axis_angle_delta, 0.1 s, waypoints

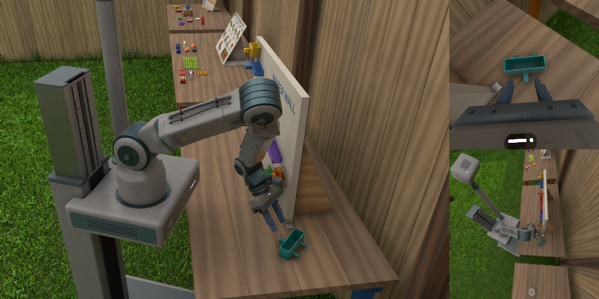R 462 133 73, 54 -21 -82, -36 -93 0, 44. Base. Camera 539 -897 967, -21 83 -52, 97 26 2

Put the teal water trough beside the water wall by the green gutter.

position: 1.3 -0.7 -3.0
base: 0.0 0.0 0.0
